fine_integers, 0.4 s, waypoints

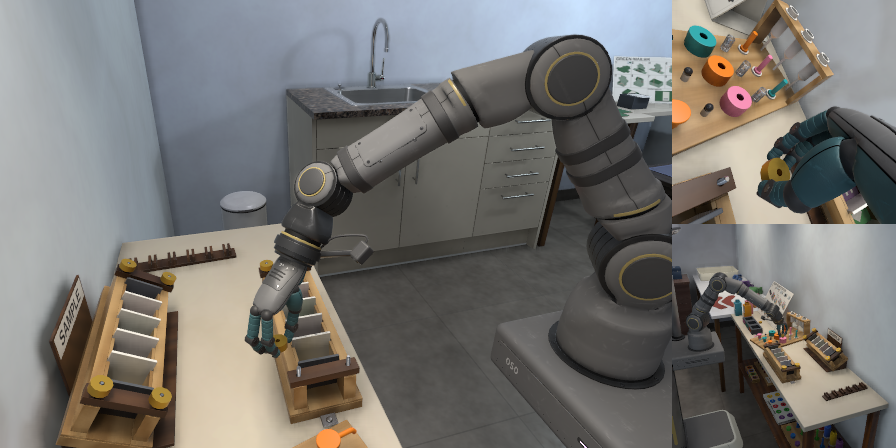R 522 -105 130, 1 -1 -100, 84 54 0, 18, tips 13 22 104, 21 52 105, 5 54 105. Base. Camera 586 360 540, -27 -86 -44, -96 29 1
52210,-10533,13033,15027,27499,-36,1811,1294,2243,10428,2087,5202,10525,455,5426,10535,0,0,0

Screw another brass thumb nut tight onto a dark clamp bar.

49829,-9328,10869,12060,29026,18,332,1399,3938,9932,1894,4306,10237,451,4548,10200,-13,10,0
